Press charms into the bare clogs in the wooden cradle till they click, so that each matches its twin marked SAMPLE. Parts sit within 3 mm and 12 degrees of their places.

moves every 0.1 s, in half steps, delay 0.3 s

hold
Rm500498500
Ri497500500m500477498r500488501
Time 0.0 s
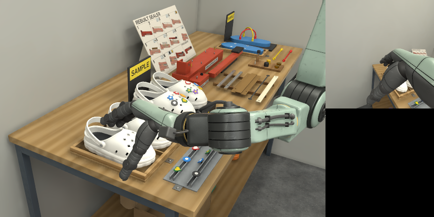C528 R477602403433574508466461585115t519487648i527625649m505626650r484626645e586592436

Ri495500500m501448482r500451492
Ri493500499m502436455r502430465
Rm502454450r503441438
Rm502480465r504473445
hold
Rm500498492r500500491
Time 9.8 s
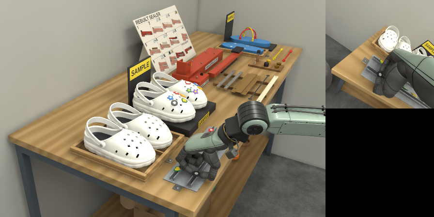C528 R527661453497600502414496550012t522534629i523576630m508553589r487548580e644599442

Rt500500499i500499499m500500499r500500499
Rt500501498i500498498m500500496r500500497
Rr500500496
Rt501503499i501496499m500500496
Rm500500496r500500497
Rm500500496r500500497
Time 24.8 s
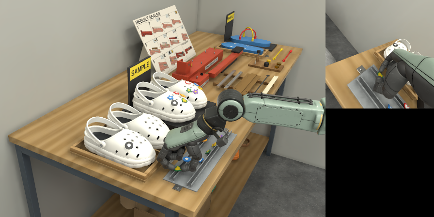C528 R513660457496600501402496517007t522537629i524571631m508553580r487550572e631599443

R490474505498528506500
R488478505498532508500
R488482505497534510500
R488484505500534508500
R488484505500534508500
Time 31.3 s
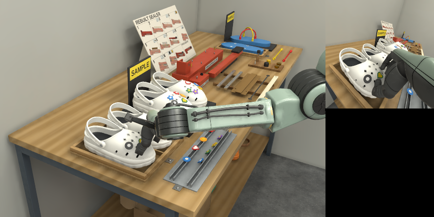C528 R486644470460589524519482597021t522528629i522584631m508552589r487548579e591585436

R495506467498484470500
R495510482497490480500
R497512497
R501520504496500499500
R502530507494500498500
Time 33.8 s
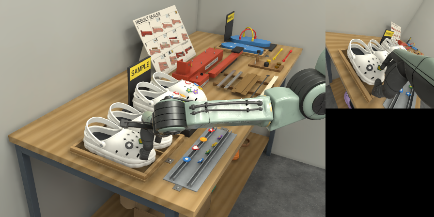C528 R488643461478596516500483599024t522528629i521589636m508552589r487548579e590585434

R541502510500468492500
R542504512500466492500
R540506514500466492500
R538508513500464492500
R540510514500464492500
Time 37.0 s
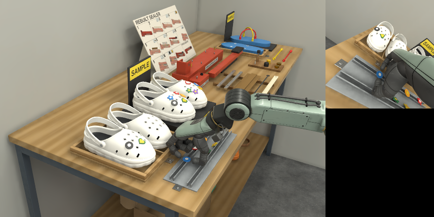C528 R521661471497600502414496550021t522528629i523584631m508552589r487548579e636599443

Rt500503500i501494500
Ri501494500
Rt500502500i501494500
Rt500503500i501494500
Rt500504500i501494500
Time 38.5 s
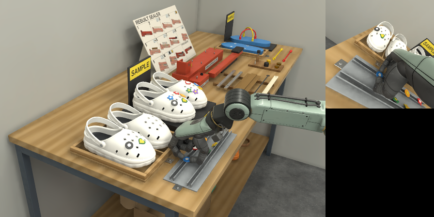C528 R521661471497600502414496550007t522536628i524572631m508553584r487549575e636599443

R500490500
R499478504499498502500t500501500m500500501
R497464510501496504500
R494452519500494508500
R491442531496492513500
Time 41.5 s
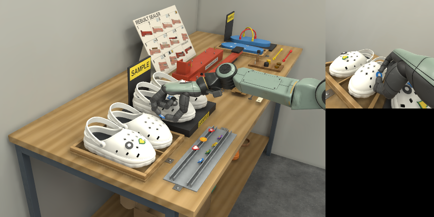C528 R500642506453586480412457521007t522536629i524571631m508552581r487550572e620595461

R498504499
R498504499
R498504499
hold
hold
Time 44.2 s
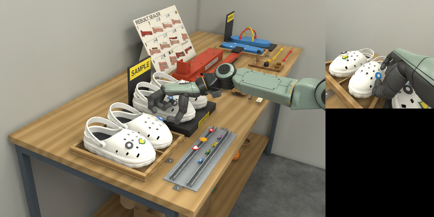C528 R501643506454587481412458521021t522528628i523584630m508552589r487548579e620595461

R512512493513506483500
R501512498504502493500
R496518499499498496500
R499530496498498493500
R502542492498498491500i499501502
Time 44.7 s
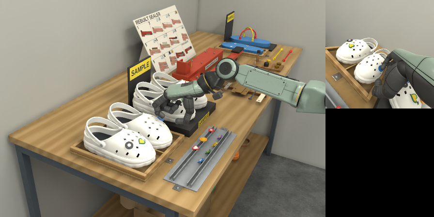C528 R508645504473596497406474521021t522528628i523584630m508552589r487548579e624597455

R503552490499498489500i499501503
R505562489498498485500i499501505
R506572487497496482500i499501506
R506572487i498501508
Ri498504510
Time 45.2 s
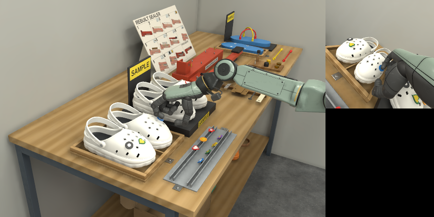C528 R507646504474596497405475521021t522528628i523584626m508552589r487548579e622596456

Ri498505511
R502566486i497505512
R501564488i497506511
R502548492498498485500
R502528492499498489500i498508509
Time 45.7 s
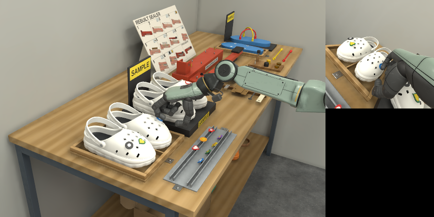C528 R508647504473596497405475520020t522528628i523581626m508552589r487548579e622596456

R499506496500500494500i498508506
R498490501499500498500i498508504
R499480502
R503476503501500498500i499508501
R505484497501502498500
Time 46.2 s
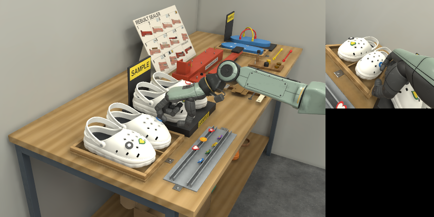C528 R509647504473596497406475521020t522528628i522582634m508552589r487548579e624597455

R507492492499506496500i501498496
R510494488499514496500i501495495
R513496485499520496500
R515498477499524496500
R516500473499530496500
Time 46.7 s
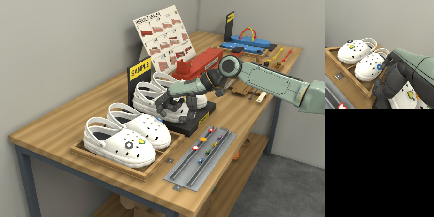C528 R511642503475597498406476524023t522528628i522588633m508552589r487548579e625597454

R514500475498532493500
R513502477498534493500
R513504477498536493500
R514506475498534493500
R513504477498534493500
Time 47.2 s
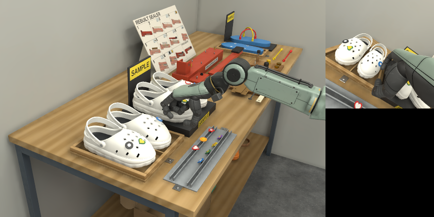C528 R515642497480598502415481549021t522528628i522585631m508552589r487548579e631599448

R513504477498536493500
R511506476498536493500
R511506478498534493500
R513506479498534491500
R513508477498534491500
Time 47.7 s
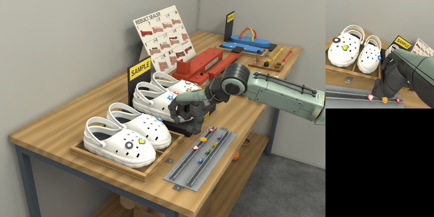C528 R519643491487599506436487576021t522528628i522585631m508552589r487548579e633599445

R513508477498534493500
R511506478498536493500
R513508479496536491500
R511508478496534491500
R511508478498534493500
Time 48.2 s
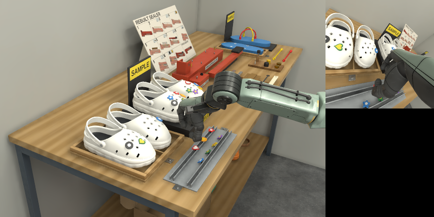C528 R523645484495600508464491593021t522528628i522585631m508552589r487548579e627598444

R513508479498534493500
R513508479496534493500
R513510479496534491500
R513510479496534491500
R512510481498534493500
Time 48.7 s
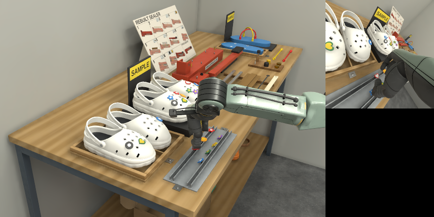C528 R527647478504600505497495600021t522528628i522585631m508552589r487548579e617596442

R513514479498534493500
R514516479498530493500
R514516481497524495500
R511516484497520495500
R507514490499514498500
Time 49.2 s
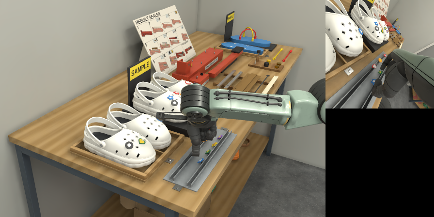C528 R531650472511599501530496595021t522528628i522585631m508552589r487548579e607593441

R507512492499508498500
hold
R501502498
hold
R500500500
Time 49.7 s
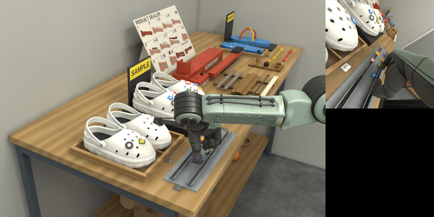C528 R534654468514599498543495590021t522528628i522585631m508552589r487548579e602591441

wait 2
R498518508501508502500
R496536513501516504500
R497534510
R499524504501502502500
R502516501
R502510499500500500500
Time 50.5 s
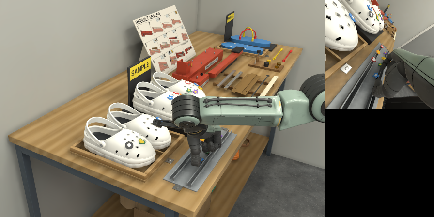C528 R533658470513599498548496588021t522528628i522585631m508552589r487548579e600590442

hold
hold
Ri500498500
Rt500503500i501495500
Ri501495500
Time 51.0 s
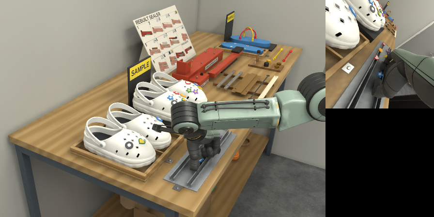C528 R533662470512599498549496587021t522528628i522585631m508552589r487548579e599590442

Rt500504500i501495500
Ri501495500
Rt500503500i501495500
Rt499503500i500495500
Rt500504500i500495500
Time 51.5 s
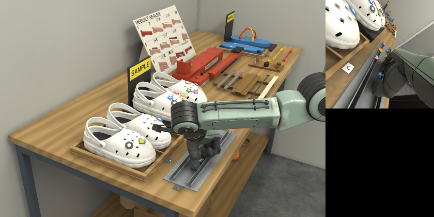C528 R533662470512599498549496587016t522530629i523579631m508552589r487548579e599590442

Ri500495500
Rt500504500i501495500
Rt500500499i500499500
Rt500501498i501498498m500500498r500500498
Rt500502499i500498498m500499496r500500496
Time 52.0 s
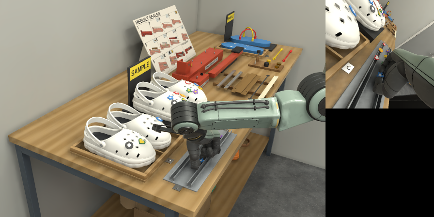C528 R533662470512599498549496587008t523535629i524572631m508552589r487548579e599590442

Rt500503500i500497499
Rm500500496r500500496
Rm500500496r500500497
Rt500503499i501497499r500501497
Rt500502499m500500498
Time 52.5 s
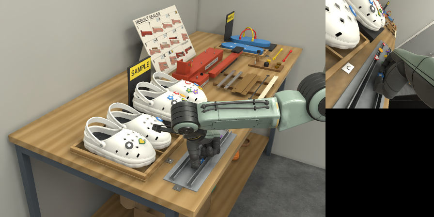C528 R533662470512599498549496587005t523537628i524570630m508552586r487548576e599590442

Rt500501500i500499500m500500501r500500501
Rt500499500i499501500m500500502
hold
Rt500498500i500501500
Rt500498500i500501500
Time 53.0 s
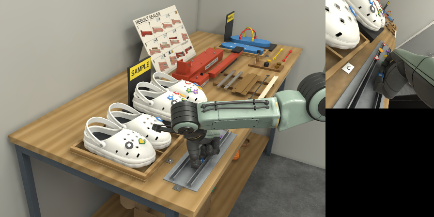C528 R533662470512599498549496587005t523537629i525570631m508552582r487549573e599590442

Rt500496500i500504499
Rt500492501i499509500m500500502r500500502
Rt500490502i499512500m500500504r500500504
Rt499491500m500501504r500500504
Ri499505500m500501503r500500503
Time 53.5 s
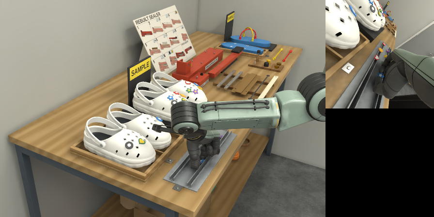C528 R533663470512599498549496587009t523534628i524572630m508552584r487549574e599590442

Rt499497499r500500502
hold
Rt499500500m500500501
Rt499501500
Rt499502500
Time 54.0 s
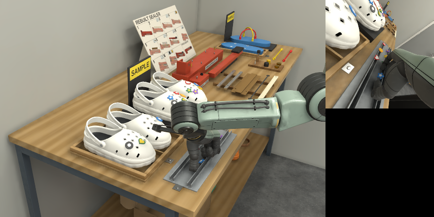C528 R533662470512599498549496587026t522523629i523584631m508552589r487549579e599590442

Rt500502500
Rt500502500
R502500501
Rt500502500
hold
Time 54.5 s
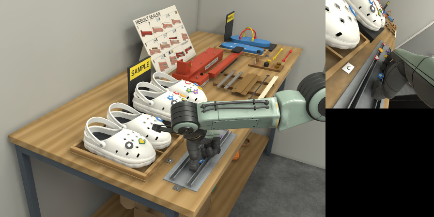C528 R533662470512599498549496587025t522524629i522584631m508552590r487549579e599590442

Rt499501499
hold
hold
R500492500
R501484498
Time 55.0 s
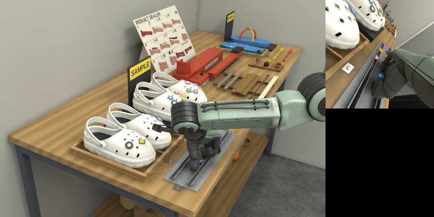C528 R533662470512599498549496587023t522526628i522584631m508552590r487549579e599590442

R500478494t500500501
R500476494t500501501
R500476494t501502501
R500476494
R499484496
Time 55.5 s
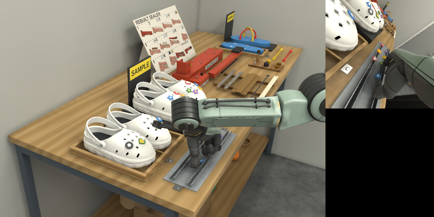C528 R533659469512599498549496587023t522526628i522584631m508552590r487549579e600590442

R501492496
R501496498
hold
hold
hold
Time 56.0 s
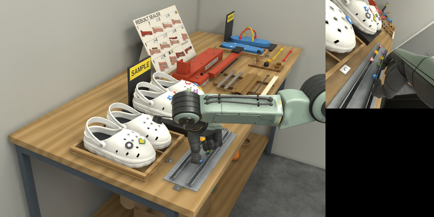C528 R534654468512599498549496587021t522528629i522584631m508552590r487549579e601590441

hold
R500498500498496501500
R499498502498490501500
R499498502496484501500
R499496502493478502500
R499496504493472504500
R497498503490468505500
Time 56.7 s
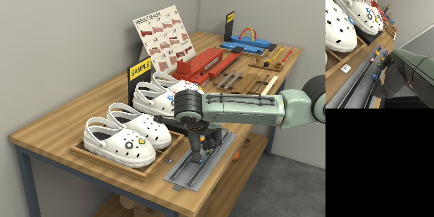C528 R533654468512599497544498590021t522528629i522584631m508552590r487549579e602591441

R499498504488466505500
R498498506490466505500
R498498506490466505500
R499500504489466503500
R497500503491466504500
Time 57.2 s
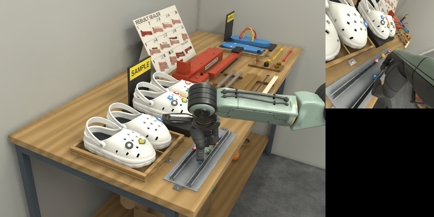C528 R533653469510599491517508598021t522528629i522584631m508552590r487549579e611594442

R497498503490466505500
R499498504488466505500
R496498505488466505500
R496500505490466505500
R496500505490464505500
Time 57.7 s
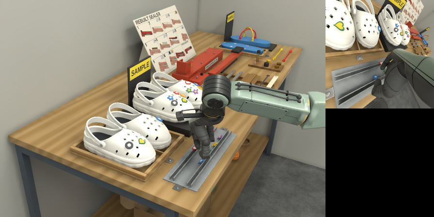C528 R532653470510598484483518597021t522528629i522584631m508552590r487549579e620597443

R497500503490464505500
R496500505488466505500
R496498505488466505500
R496500505490466505500
R497500503490466505500
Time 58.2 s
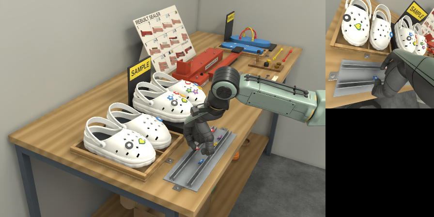C528 R531653470513597478450526583021t522528629i522584631m508552590r487549579e626598444

R497500503489466503500
R497500503489466503500
R496500505488466505500
R496500505488466505500
R494500505490466505500
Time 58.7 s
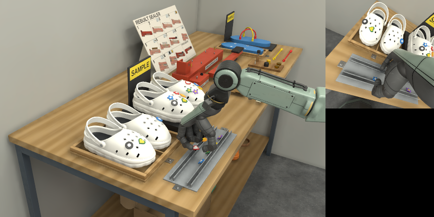C528 R530652471518594473425531559021t522528629i522584631m508552590r487549579e627598446

R495502503490466505500
R497502503489466503500
R497500503489466503500
R497502503488466505500
R497504503488466505500
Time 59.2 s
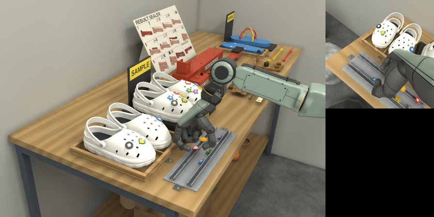C528 R529653472524592470409532527021t522528629i522584631m508552590r487549579e624597450

R499504504491466504500
R498502501491466504500
R498504499488466505500
R499504502488464505500
R499504502489466503500
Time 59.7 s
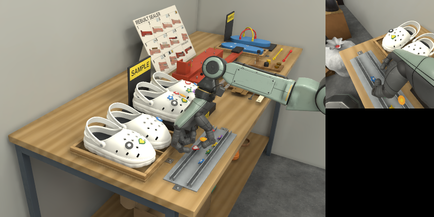C528 R529653473531590470405530492021t522528629i522584631m508552590r487549579e617595456

R498504499489466503500
R501504498489466503500
R501504498490466505500
R501504498490468505500
R502504499491472504500
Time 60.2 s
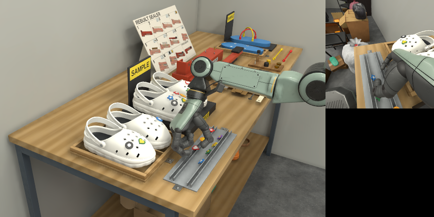C528 R529655473537588471413523457021t522528629i522584631m508552590r487549579e607591463

R500504500493476502500
R500504500496482501500
R501504498496490501500
R502502499498496501500
R502500501500498500500
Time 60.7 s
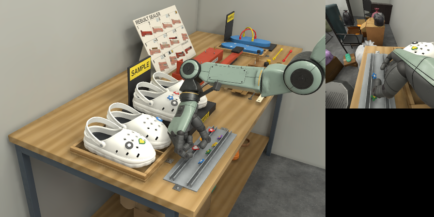C528 R529656473542587475427516433021t522528629i522584631m508552590r487549579e598585468

hold
hold
hold
R501502496498488508500
R504506493494474515500
R505506491493468517500
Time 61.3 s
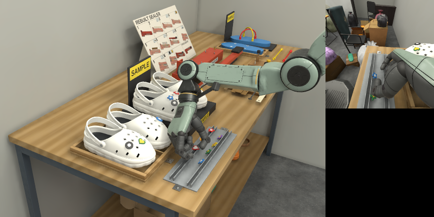C528 R530656473542587475430514430021t522528629i522584631m508552590r487549579e596583470

R505506491493468517500
R504506493493470517500
R506506493493470517500
R507506492493470517500
R506506493494472515500
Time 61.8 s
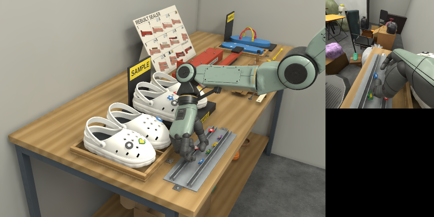C528 R530658471536591480446503416021t522528629i522584631m508552590r487549579e593582470

R506512495496482507500
R506518495
R505516497500500500500
R504510499
hold
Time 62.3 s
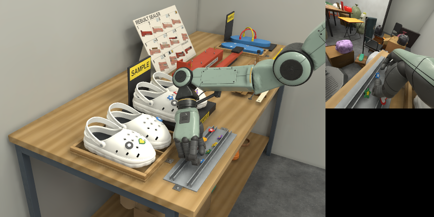C528 R532660470529594483469492405021t522528629i522584631m508552590r487549579e590579471

hold
Rt500501500i500500502
Rt500504500i500497502
Rt500504500
Rt500504500i500496502
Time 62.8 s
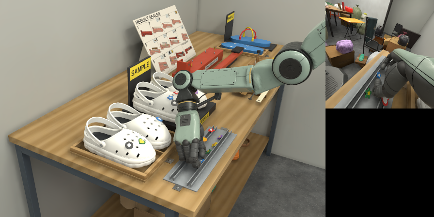C528 R532662469528594482469491405021t522528629i523584629m508552590r487549579e590579471

Ri500496501
Rt499502499
Rt499502499i500497501
Rt500502500i500497502
Rt500503500i500497502
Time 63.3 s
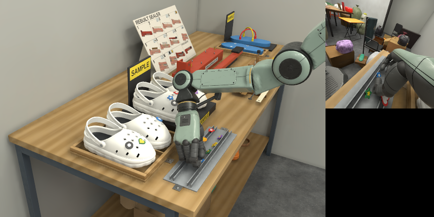C528 R532662469528594482469491405015t523533629i523580629m508552590r487549579e590579471

Rt500503500i500497502
Rt500503500i500497502
Rt500503500i500497502
Ri500497502
R504508499t500502500i500497502
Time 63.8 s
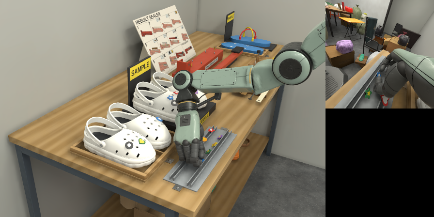C528 R532662469528594482469491405009t522536629i524576629m508552590r487549579e590579471

Rt500498500i500501501
Rt500501498i500499499m500500498r500500499
Rm500499496r500500496
Rt500503499i500498500
Rm500500496r500500496
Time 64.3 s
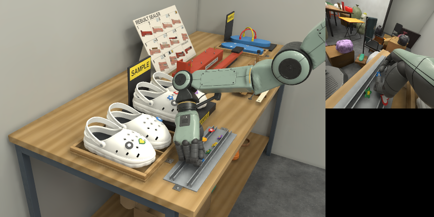C528 R532662469528594482469492405006t522538629i524572630m508552590r487549579e590579471

Rm500500496r500500497
Rm500500496r500501497
Rm500500497r500501497
R506500500502500501500m500501498
R507496498503500503500
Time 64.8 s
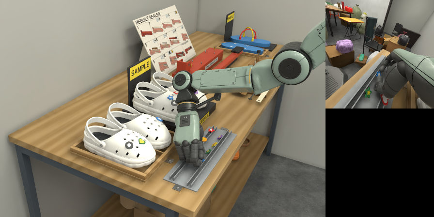C528 R532662469528594482469492405005t522538628i524573630m508552584r487549574e589579471

R507492498507500506500
R507488496510500507500
R509484492513500512500t501503499i501497499m500500499
R509482492516500515500t501502499
R509486492520500516500t500502500i500498500m499500500
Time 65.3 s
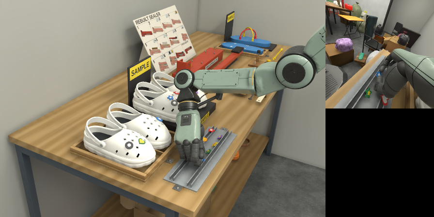C528 R532661469526595485469493405005t522538628i524573630m508553581r487550571e593582469

R509492492520500518500t500500501i500500501m499500510r500499508
R510496493516500517500t500503501i500497501m500500510
R510496495514500515500t500504501i500496501r500499507
R507500496512500510500t500505500i500495500
R505502497t500504500i501495500
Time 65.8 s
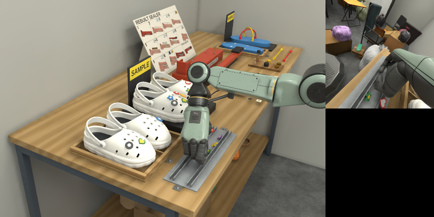C528 R534658468512599501469505405001t522541628i524570630m508552582r487549573e608592459

R501502498502500501500t500504500
R500502500t500504500
Rt500500499
Rt500501499i500497499m500500499r500500499
R498496501499500498500t500498499i499500499
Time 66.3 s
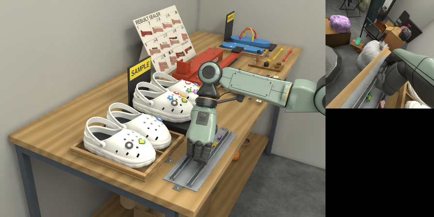C528 R535657467504599510469510406000t522547629i525564631m508553590r487548580e615595455

R494492505495500494500t500491501i498510500
R489490509488500490500t500484500i498519500m500500501r500500501
R483488514485500487500t500484501i498519500
R483490516482500484500t500489501
R483494516478500481500t500496500
